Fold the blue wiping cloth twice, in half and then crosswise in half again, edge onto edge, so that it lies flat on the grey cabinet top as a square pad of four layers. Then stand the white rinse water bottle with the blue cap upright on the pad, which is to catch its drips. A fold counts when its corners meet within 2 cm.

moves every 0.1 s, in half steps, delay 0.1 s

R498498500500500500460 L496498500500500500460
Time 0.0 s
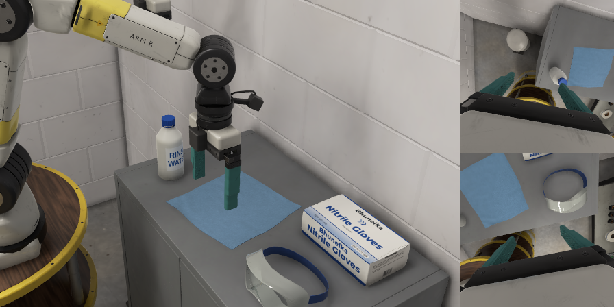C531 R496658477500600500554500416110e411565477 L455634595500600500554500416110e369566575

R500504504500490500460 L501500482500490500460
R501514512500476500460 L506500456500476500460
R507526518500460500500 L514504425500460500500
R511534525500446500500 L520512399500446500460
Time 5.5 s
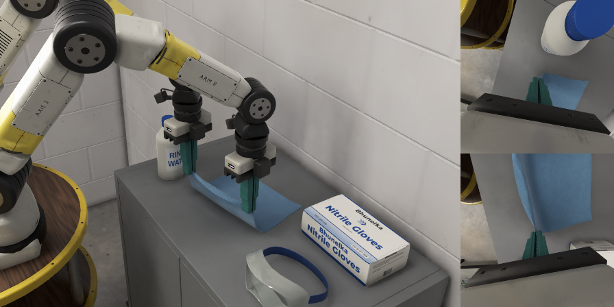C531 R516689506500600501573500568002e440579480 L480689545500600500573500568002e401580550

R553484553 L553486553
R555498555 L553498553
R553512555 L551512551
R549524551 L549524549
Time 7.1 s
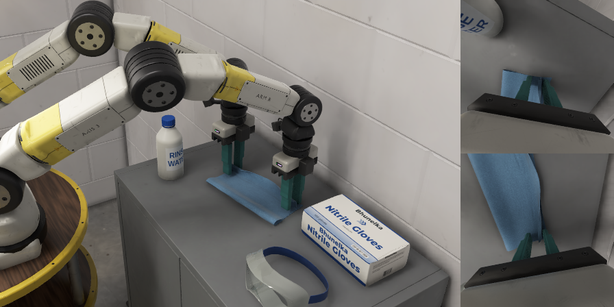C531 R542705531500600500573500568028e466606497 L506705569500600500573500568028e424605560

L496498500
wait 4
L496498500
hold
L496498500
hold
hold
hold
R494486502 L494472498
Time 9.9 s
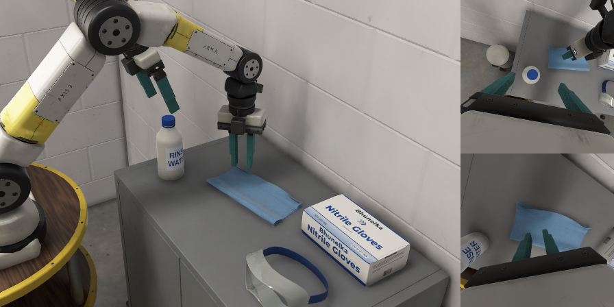C531 R510691554503600498594496467028e443583511 L460653562532594513550495413108e355562566

R452516537500554498500 L458534504506536498500
R465520526500542498500 L478518501504520500500
R477522517500530500500 L492504500502506500500
R490514507500518500500
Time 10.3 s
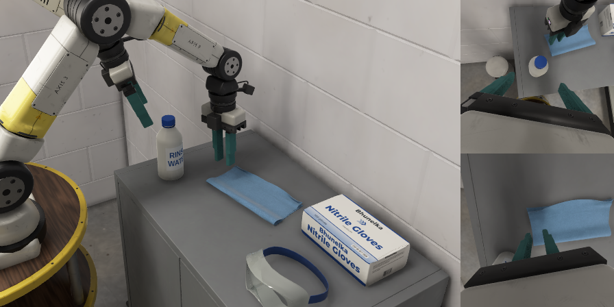C531 R501694562504600497576495435028e438582518 L451660563537593508524499403109e346561568

hold
hold
hold
hold
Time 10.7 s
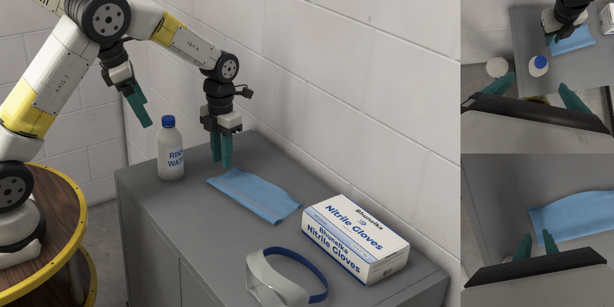C531 R499697564504600496568495427028e437582520 L451661563537593509523500403109e346561568

hold
hold
R498500498 L500500498
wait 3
R502516502500498500500
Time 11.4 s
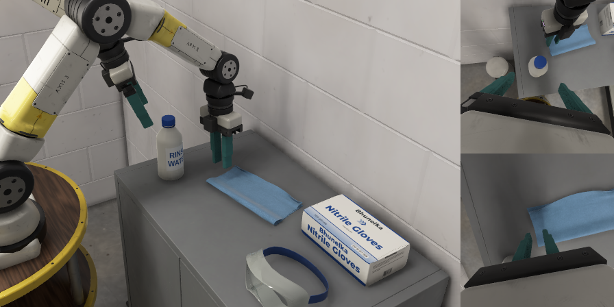C531 R499697564504600496568495427028e437582520 L451661563537593508523500403109e347561568

R508536506
R506540506
R502534502
R500524500
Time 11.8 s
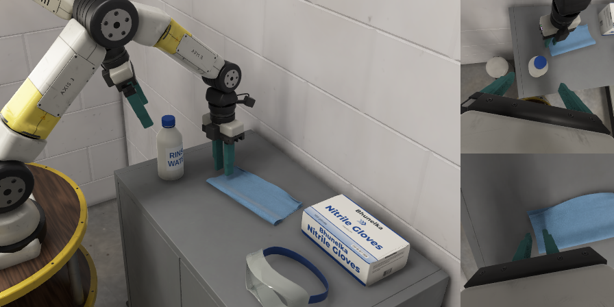C531 R500704565503600496569495427028e440585522 L451661563537593508523500403109e347561568

R498514498500498500491
R500506496
R502502494500500500481
R504502492
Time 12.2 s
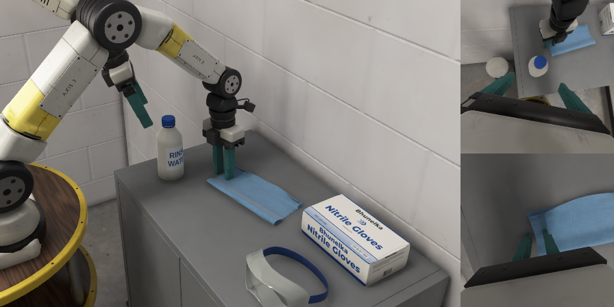C531 R500707565503600496569495428029e442587523 L451661563537593509523500403109e347561568

R507502490500500498472
R502502494
R502504492
R504504492
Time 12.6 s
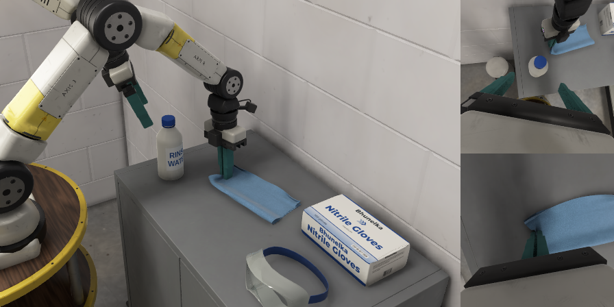C531 R502707563504600496569495428003e442587522 L451661563537593508523500403109e347561568

R502504492
hold
hold
hold
R502486494
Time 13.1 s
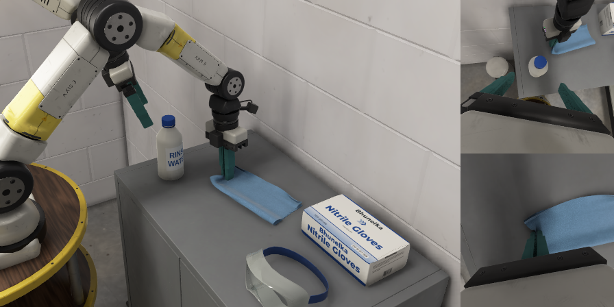C531 R503707562504600496569495428003e443587522 L451661563537593508523500403109e347561568

R507466488
R515450481
R522446473
R528448465
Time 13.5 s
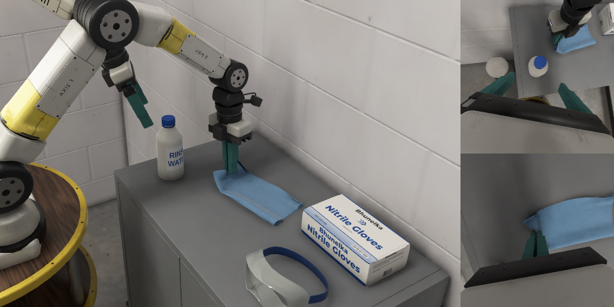C531 R505699559504600496569495428003e441585519 L451661563537593508523500403109e347561568

R534454460
R543464452
R547474447
R549486445
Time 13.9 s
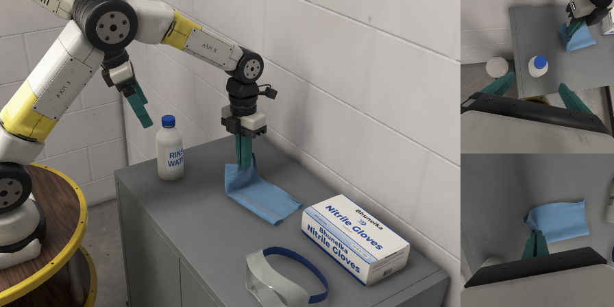C531 R513691551504600496569495428003e442583513 L451661563537593508523500403109e347561568

R549496445
R547508447
R545520448
R541530452
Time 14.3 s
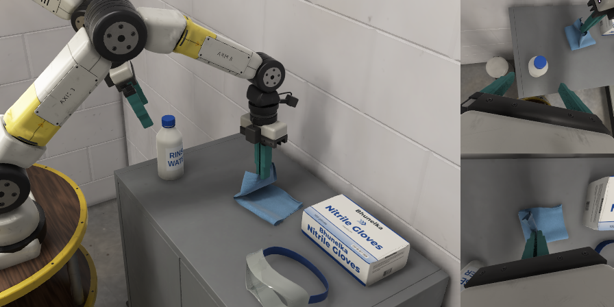C531 R525691538504600496569495428003e447586509 L451661563537593509523500403109e347561568

R534536460
R526540469
R519540477
R513536485
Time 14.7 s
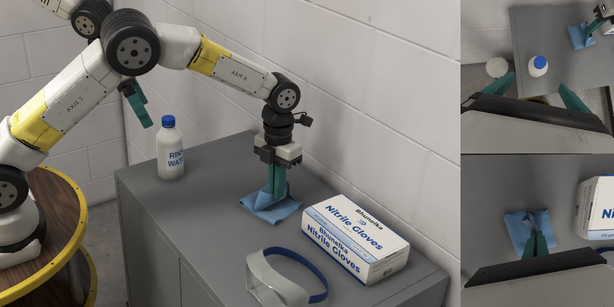C531 R533699529504600496569495428003e454593506 L451661563537593509523500403109e347561568

R507528490500500500523
hold
R498494500
R498474504
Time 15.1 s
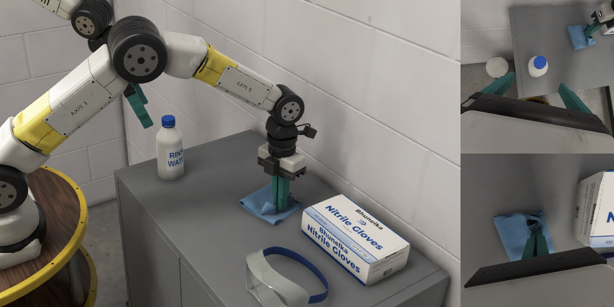C531 R535704528503600496569495428003e457596506 L451661563537593509523500403109e347561568

R501458510500500500540
R507454524502500502540
R510462537504500502523
R514486545504500502500
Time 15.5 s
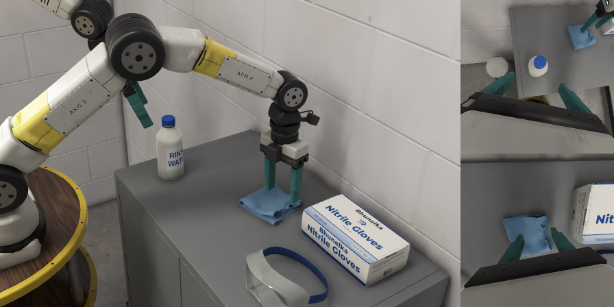C531 R536696531503600497569496428070e456595506 L451661563537593509523500403109e347561568

R515510547502500502500
R512532535502500502500
R505544520504500502500
R502542508
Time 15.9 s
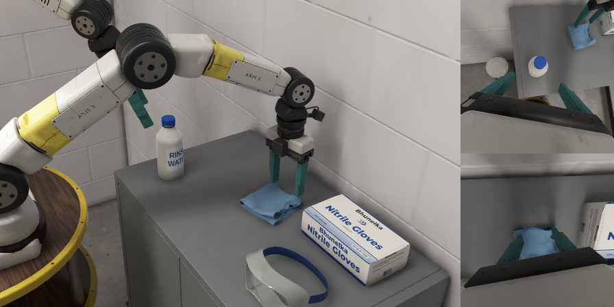C531 R539700540500600499569499428070e460601511 L452661563537593509523500403109e347561568

R500534504
R498522502
hold
R492484496
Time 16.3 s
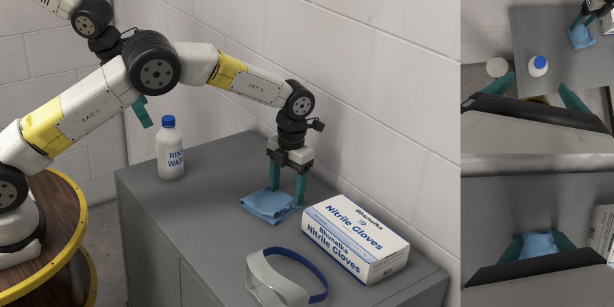C531 R540706541500600500569500428070e463605512 L451661563537593509523500403109e347561568

R487464489
R473454476
R458458464
R450476455
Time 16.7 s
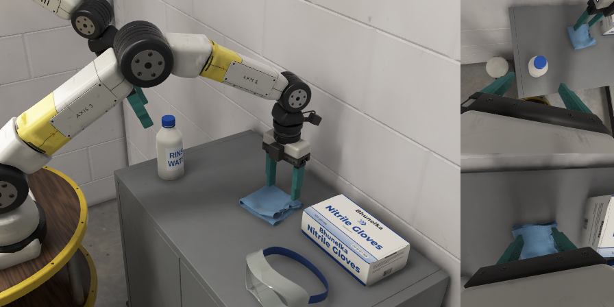C531 R536699537500600500569500428070e459599509 L451661563537593509523500403109e347561568

R449496453
R456520460
R466538468
R479540481
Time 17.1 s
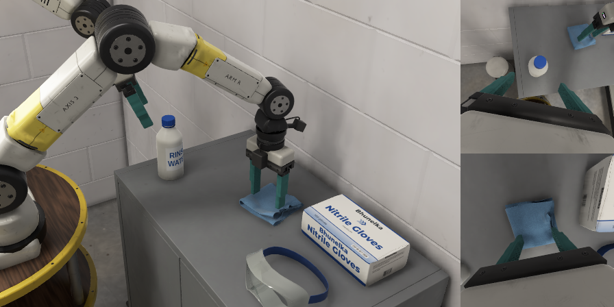C531 R526701528500600500569500428070e452590503 L451661563537593509523500403109e347561568

R488532491
R494518498
hold
R496504500
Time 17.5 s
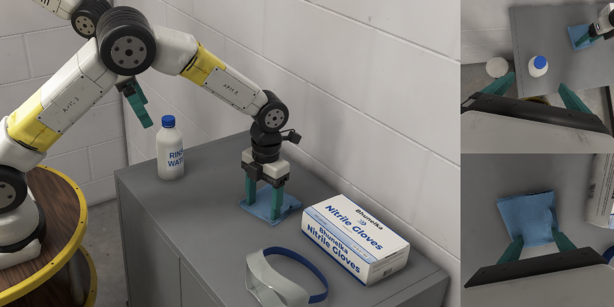C531 R524706526501600500569500428070e453590502 L451661563537593509523500403109e347561568

hold
R496500500
R492478498
R486448493
R485416485
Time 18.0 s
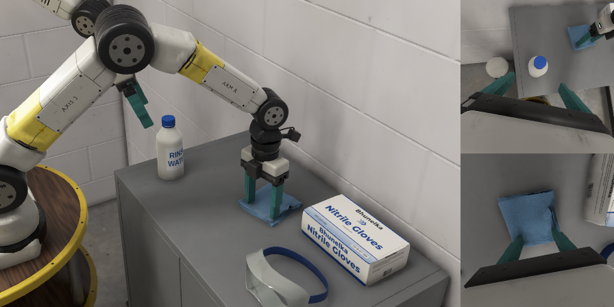C531 R523703525500600500569500428070e452589502 L452661563537593509523500403109e347561568

R485398473 L498502500
R488394457 L504512502
R493402444 L510526503
R502416428 L520544505
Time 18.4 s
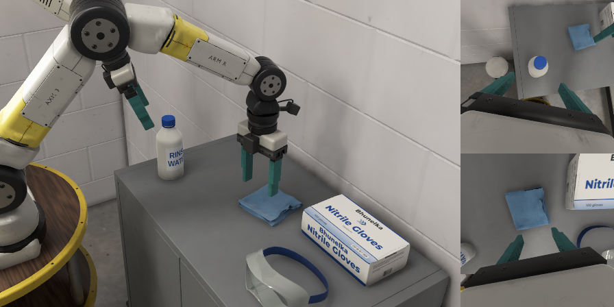C531 R521681518501600500569500428070e443581496 L452663563537593509523500403109e348561568

R509432414 L528558508
R515450403 L534568510
R520462397 L538568510
R521478403 L538560508
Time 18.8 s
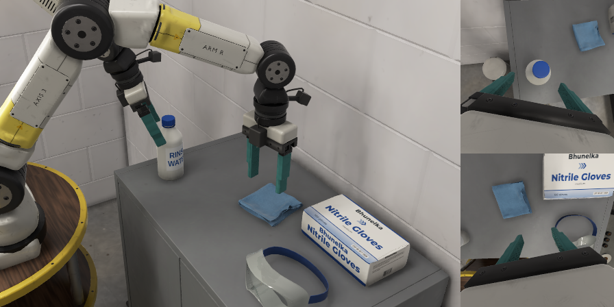C531 R523669501500600500569500428070e439577488 L458674564536593509523500403109e360563568

R521490413 L532550508
R516496429 L524536507
R511498449 L518524505
R504498472 L508512504
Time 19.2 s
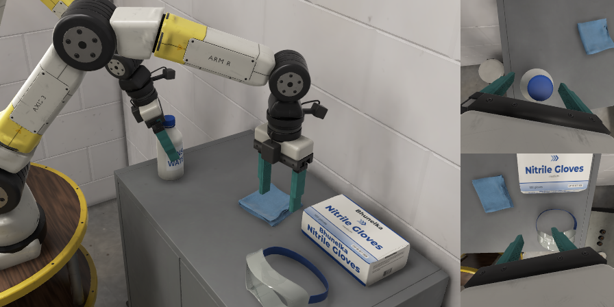C531 R529666480500600501569500428070e441580482 L467687566536593509523500403109e374566568

L500502502
hold
hold
hold
